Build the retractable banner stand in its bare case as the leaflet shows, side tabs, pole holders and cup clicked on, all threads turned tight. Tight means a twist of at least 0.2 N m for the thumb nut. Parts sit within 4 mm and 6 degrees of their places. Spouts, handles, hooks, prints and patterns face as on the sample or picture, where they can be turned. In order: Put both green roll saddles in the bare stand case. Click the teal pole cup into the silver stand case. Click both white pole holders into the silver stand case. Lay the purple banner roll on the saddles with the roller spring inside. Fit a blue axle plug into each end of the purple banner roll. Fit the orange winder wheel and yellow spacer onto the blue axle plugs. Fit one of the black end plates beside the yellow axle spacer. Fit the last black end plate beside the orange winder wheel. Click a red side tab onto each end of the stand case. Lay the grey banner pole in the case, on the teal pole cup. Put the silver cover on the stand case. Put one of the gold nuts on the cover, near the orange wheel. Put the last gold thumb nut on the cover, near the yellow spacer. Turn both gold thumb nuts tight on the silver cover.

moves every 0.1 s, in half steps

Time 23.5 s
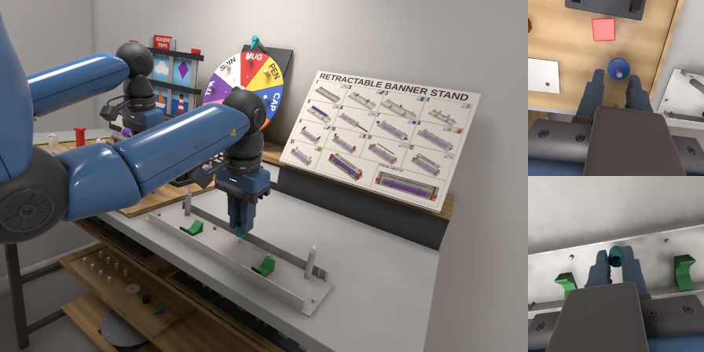C519 R494576385510598515582500443018e437536318 L432563431510598515582500442030e363532381

hold
hold
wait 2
R502500499
R502504499
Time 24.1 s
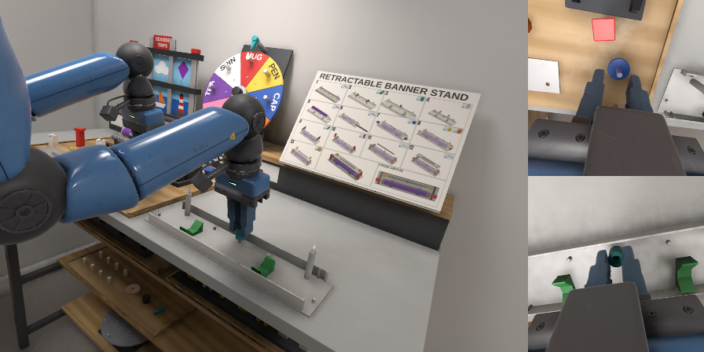C519 R494577385510598515582500443018e436536317 L432563431510598515582500442030e363532381

R500510500
R500512500
R499514498
R500510500
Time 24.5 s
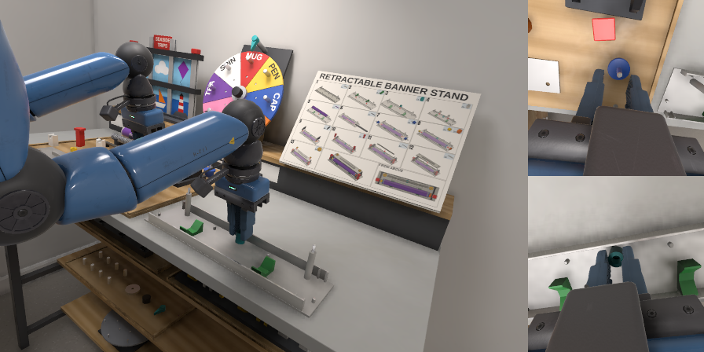C519 R494579385510598515582500443018e436537317 L432563431510598515582500442030e363532381

hold
hold
R500510500
R500518500
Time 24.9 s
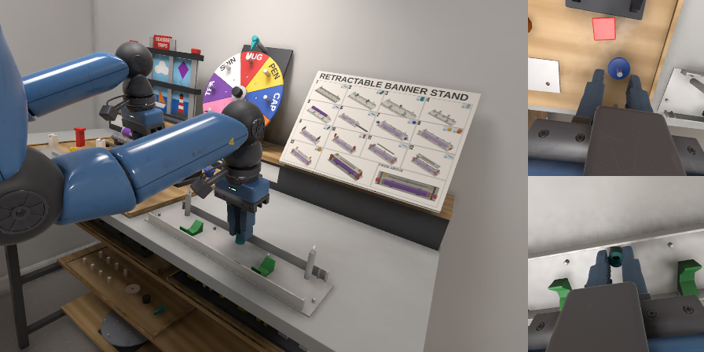C519 R494579385511598515582500443018e436537317 L432563431510598515582500442030e363532381

R500524500
R500528500
hold
hold
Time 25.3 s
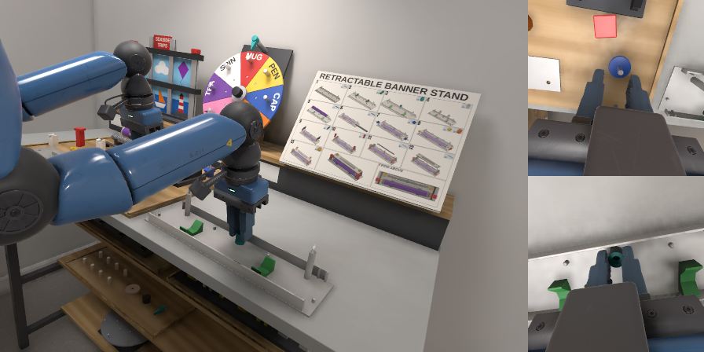C519 R494580385512598516582500442018e436537317 L431563430510598515582500442030e363532381

hold
hold
R500512500498500501512
R500500500500500500500
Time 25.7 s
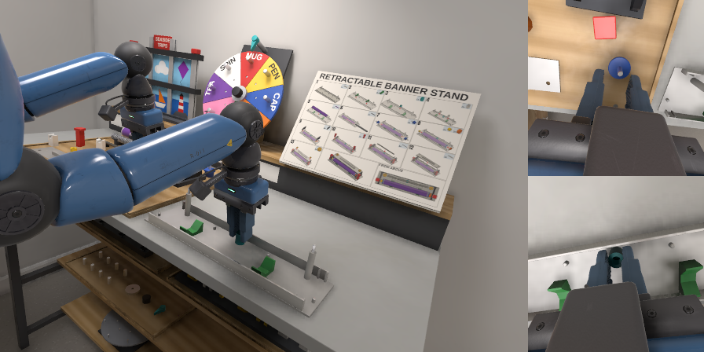C519 R494580385512598516581500442018e436537317 L431563431510598515582500442030e363532381

R500498500
R500494500
R498478497
R496456498
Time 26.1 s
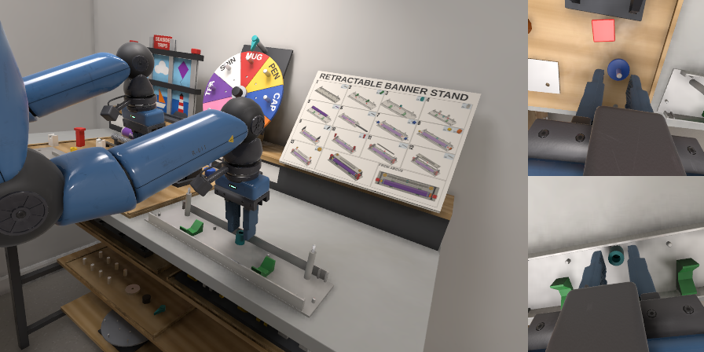C519 R494578385511598516582500442030e436537317 L432563431510598515582501442030e363532382

R497438502 L497498500
R493430510500500500509 L494500505500504500509
R468444534503496500500 L478500514501516502500
R443466558504490499500 L461500524503528500500
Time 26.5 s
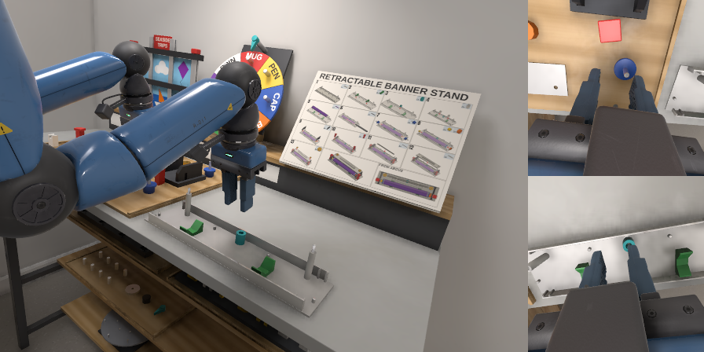C519 R489564390511598518583501444031e437536320 L429563433511598515576501436039e361532381

R429484571506488498500 L451500532503532500500
R423492578506488498500 L448500531501534502500
R422498576506488498500 L448498531501536502500
R425500577506488498500 L450498530503536500500
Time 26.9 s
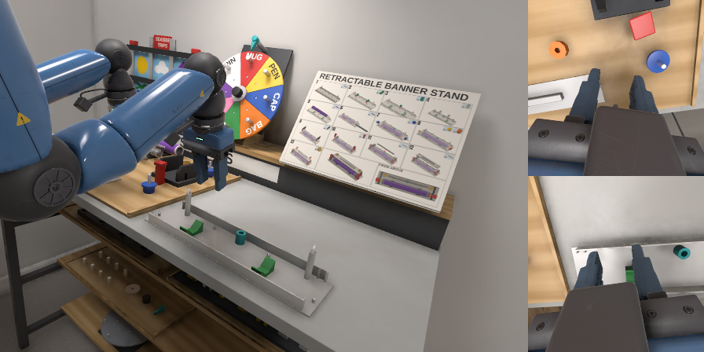C519 R472562407512597523588501452039e435535326 L417562440514598513557503418039e356534382

R427500575507488500500 L450500530504534502500
R427500575509488498500 L450500530504534502500
R425498577508488497500 L448500531503536500500
R424498575506488498500 L448500531503536500500
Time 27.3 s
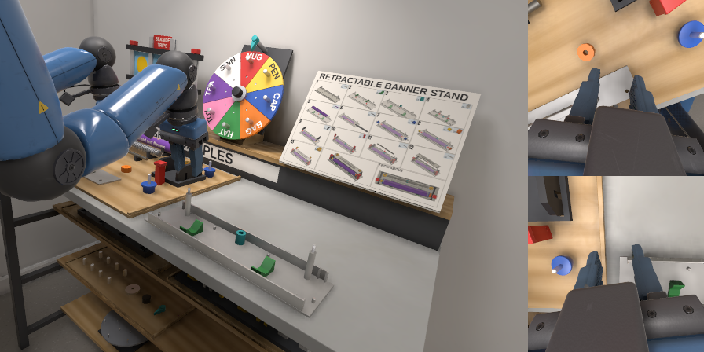C519 R456562425511595528592501460039e432533333 L406562447517598511532505405039e351535383

R425498577507488500500 L448498531504536502500
R425498577507488500500 L450498530502536503500
R424498575506488498500 L450498530502534503500
R425498574506488498500 L450500530504534502500
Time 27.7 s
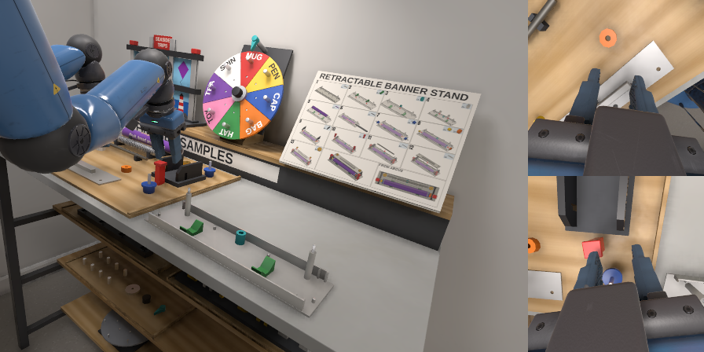C519 R440562442510594533595501469039e428529344 L395562455518598508506507400039e348535385

R427498575509488498500 L449500529503536500500
R427498575509488498500 L447498530503536500500
R424498575506488498500 L448498531504534502500
R425498577506488498500 L450500530502534503500
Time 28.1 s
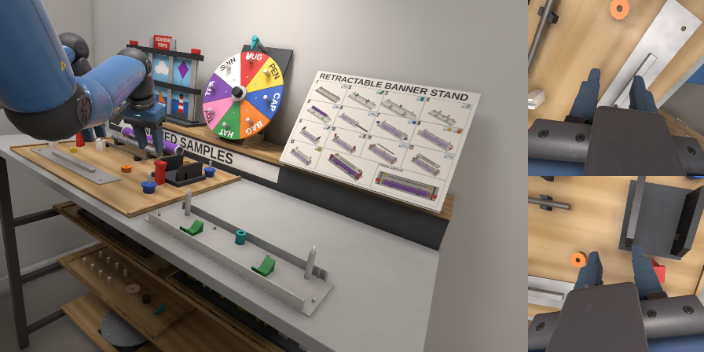C519 R423562459508592539597501478039e422522356 L384562461519598505478509403039e345534389

R431498572506488498500 L452500529501534502500
R438498564506488498500 L455500526503530500500
R452498549504492499500 L467498520503524500500
R468498531504496499500 L478498511501516502500
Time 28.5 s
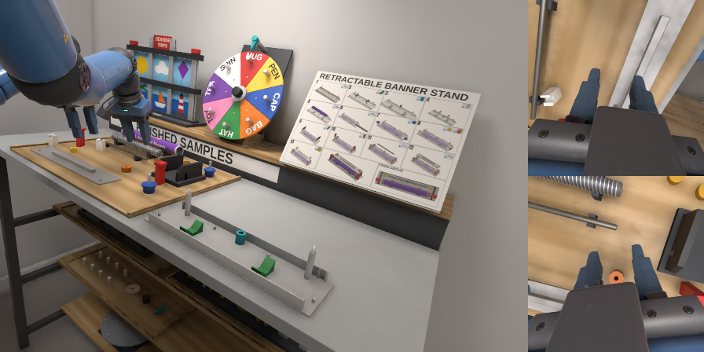C519 R411562472507590542599500485039e417512367 L375562467520598502458510410039e343533393

R486498515503498500500 L488498504
L497498500501502502500
hold
hold
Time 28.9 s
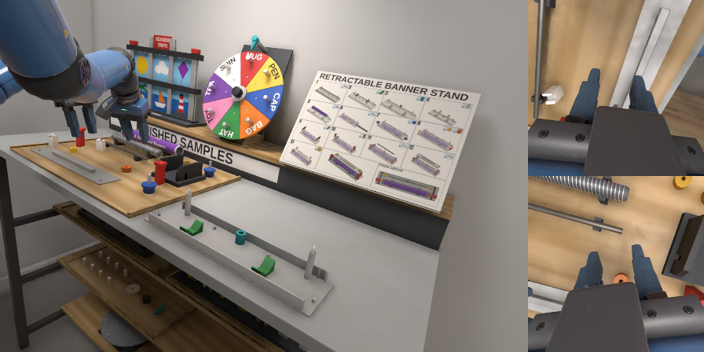C519 R410562473506590543599500485039e416510369 L374562467519598502457510411039e343533394

hold
hold
L500500500 B500503500
B500510500
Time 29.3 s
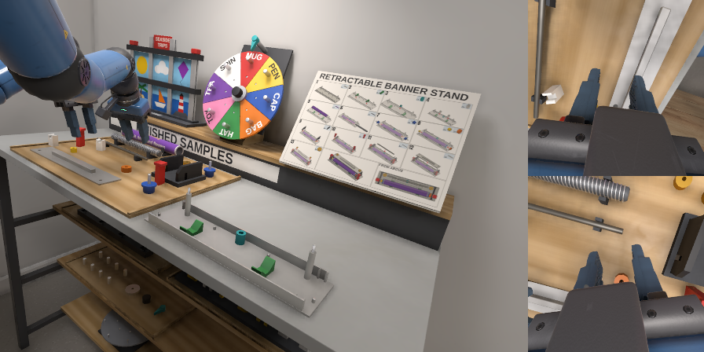C519 R409562474506590543599500485039e416510369 L374562468519598502457510410039e343533394

B500520500
B500530500
B500538500
B500545499
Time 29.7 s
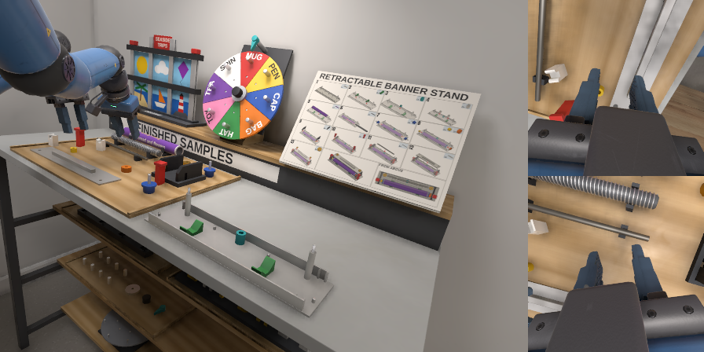C519 R398562481506590543599500485039e406510375 L362562475519598502457511410039e333533401

B500549499
B500550500
B500547500
B500544499
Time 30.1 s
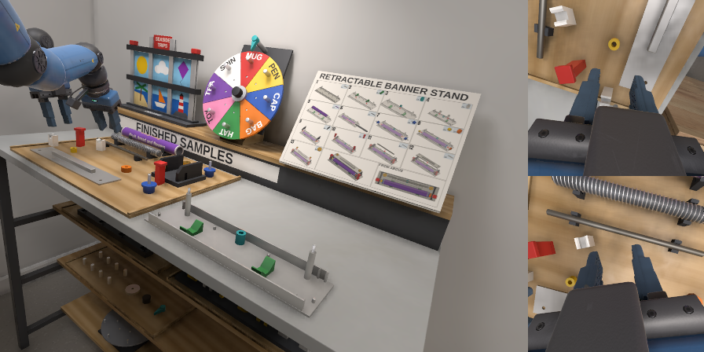C519 R379562494507590543599500485039e387510388 L343562488519598502457510411039e314533413

B500539499
B500532500
B500523500
B500513500
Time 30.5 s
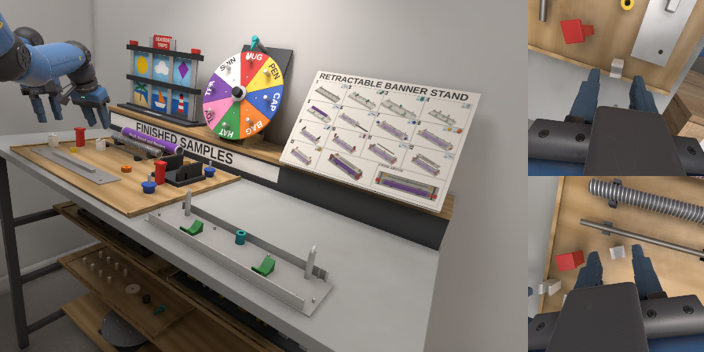C519 R368562502507590543599500485039e375510396 L332562496520598502456510411039e302533421

hold
hold
R506504495501498502500 L508508497497500502500 B500500500
R502516499500496500500 L504524499491500504500
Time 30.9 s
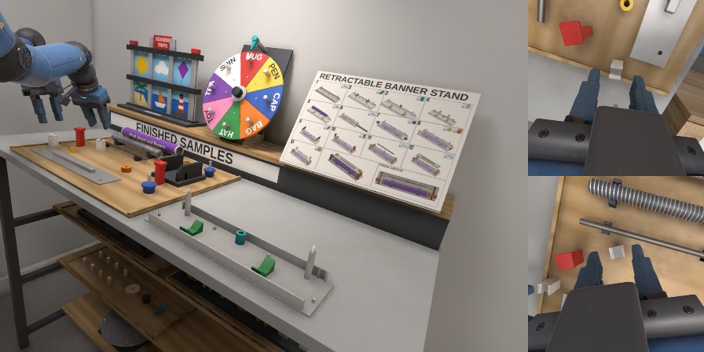C519 R369563501506590543599500486039e374510396 L334564495518598500456508410039e302532422

R496532505500494500500 L498542504486500505500
R495540506 L495554506488498504500
R500542503500498500500 L498552504492498503500
R502538499500498500492 L502540499497500502492
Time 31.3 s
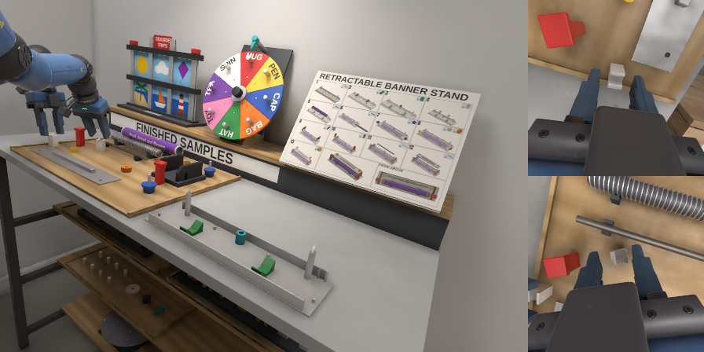C519 R368571502505590543599500489039e375510397 L333575496515599492457500410039e302532425

R502528496 L503526498500500500500
R502518496 L502518496
R500508500 L499510498
hold
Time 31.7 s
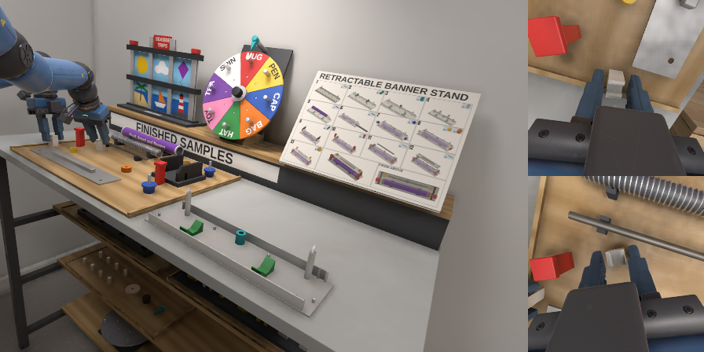C519 R368575502504590543599500489031e375509398 L333578496515599492457500410031e302532424

R498500501
R500500500502500499478 L500498500500500500478
hold
hold
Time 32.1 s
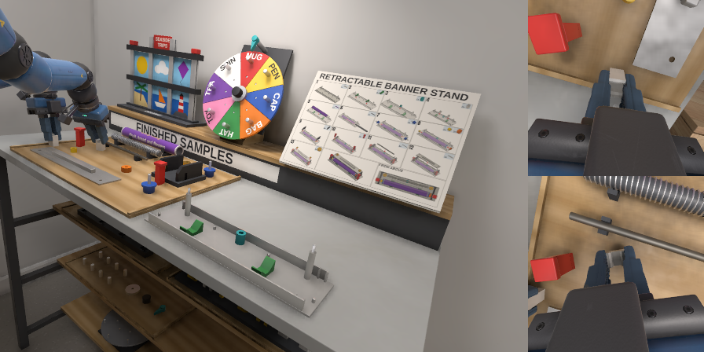C519 R368575502505590544599500489021e374509397 L333578496515599492457500410017e302532424

hold
hold
L498500501
hold
hold
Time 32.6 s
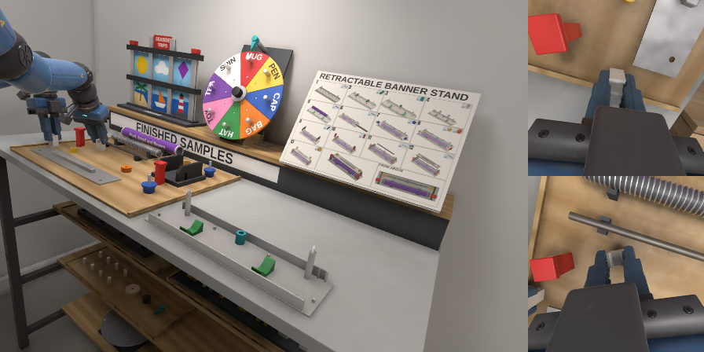C519 R368575502505590544599500489021e374509397 L333578496515599492457500410017e302532424

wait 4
L502500499
hold
hold
L499498498
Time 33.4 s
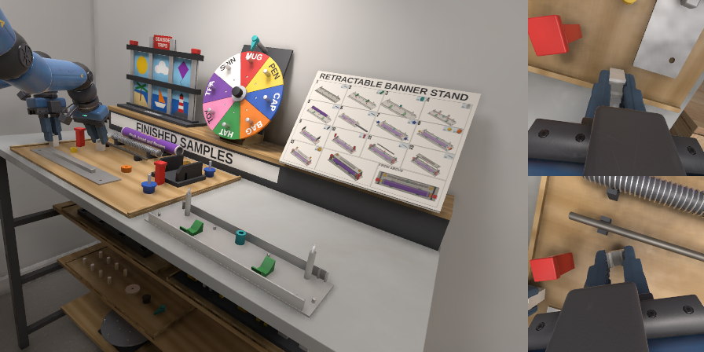C519 R368575502505590544599500489021e374509397 L333578496515599492457500410017e302532424

hold
R499488498 L500488500502500499500
R499470498 L500472500
R500450500 L500450497508500497500
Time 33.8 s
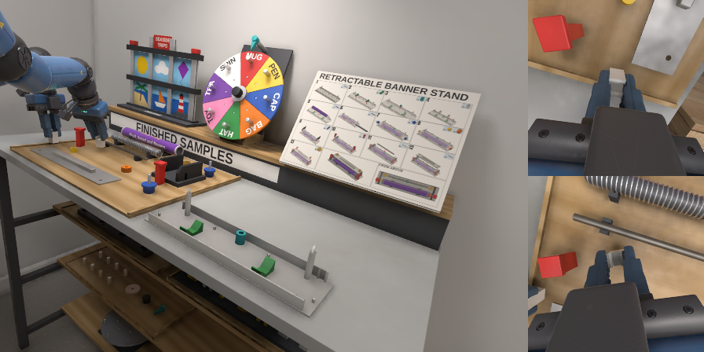C519 R368572502505590544599500489021e374510397 L333575496516599493457501410017e302532424

R502430499 L499430496516500495500
R515426486500496500500 L515428486518494494500
R540440467500488500500 L544438475514484495500
R563464450500482497500 L568460464506476495500
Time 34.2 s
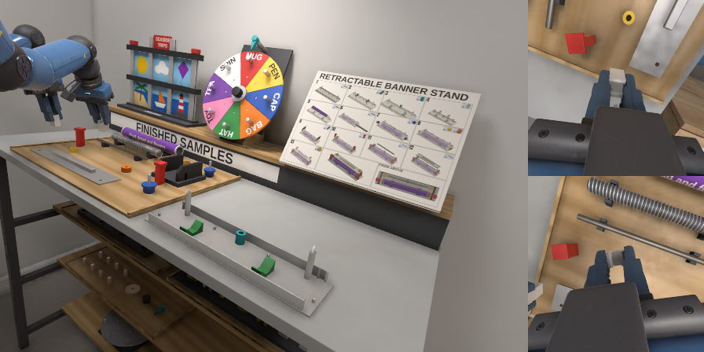C519 R374557497503589545600500495021e377514393 L339559492520598507465514407017e302534419

R577484439500478497500 L582484459500470497500
R582498436500474497500 L588498457496468498500
R582502436500474497500 L589500458496468498500
R579502435501476494500 L586500458496468498500
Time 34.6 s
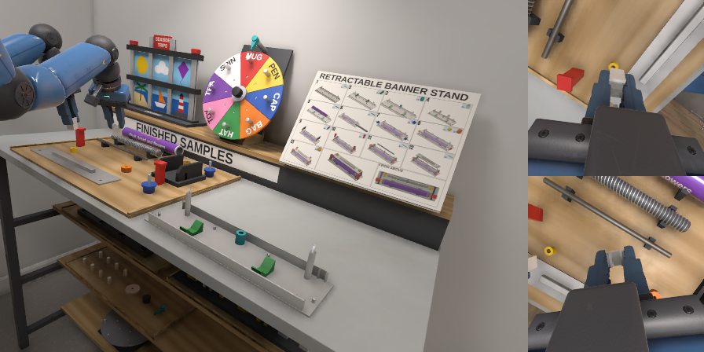C519 R391556482496589545599497514021e386524381 L358559482519598510489512401017e307534415

R579500435501476494500 L583500457496468498500
R579500435500474497500 L583500457498466497500
R579500435500474497500 L586500458498466497500
R581502434502476496500 L588500457496468498500
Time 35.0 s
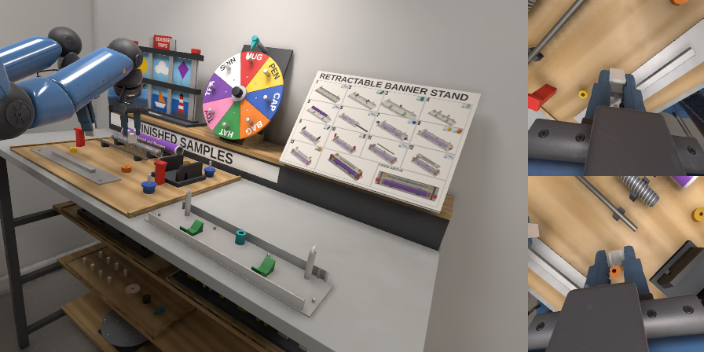C519 R409556468490589545594494533021e393529370 L377559472517598513514510402017e314533413

R582502436502476496500 L588500457495468496500
R582502436499476496500 L585500456495468496500
R579500435499476496500 L583498457496466498500
R578500434500476497500 L586500458496466498500
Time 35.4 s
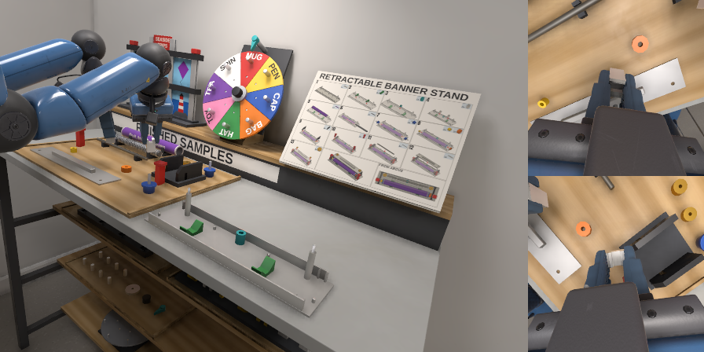C519 R426556453484589543586491550021e399531363 L396559462515598514539507408017e324530413

R579500435500476497500 L586500458496468498500
R581500434501474494500 L585500456496468498500
R581500434501474494500 L585500456496468498500
R579500435500476497500 L585498456498468497500
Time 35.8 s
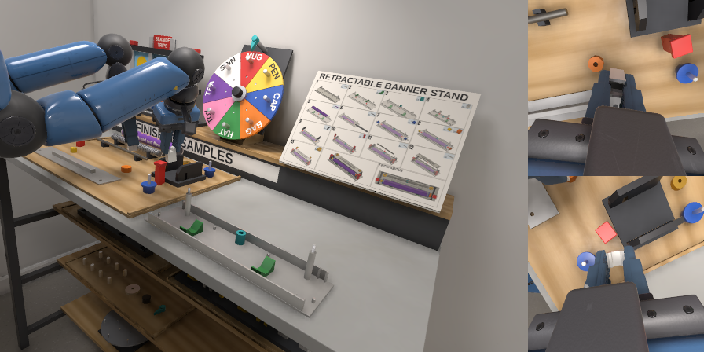C519 R444556438478589540574488566021e406531359 L415559452512598514560504420017e336525412

R579500435500476497500 L585498456498466497500
R577500437499476496500 L582500459496468498500
R574498439499478496500 L578498461496470498500
R560500450500482497500 L565498466498476497500
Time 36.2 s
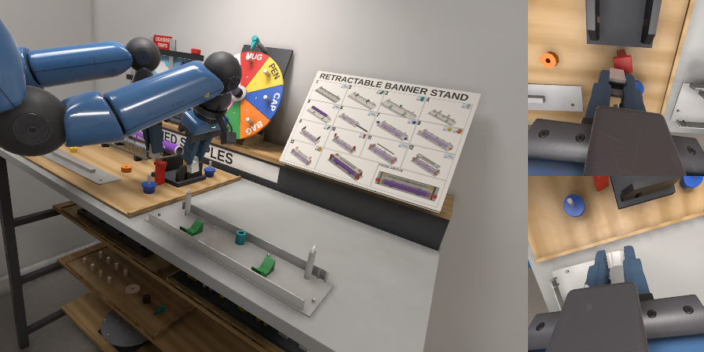C519 R461556424474589537562487578021e415528357 L433559443510598515578502437017e351515411

R542500466500486497500 L545498476498482497500
R524498479500492497500 L525500486498490497500
R508498491 L508498494499496498500
hold
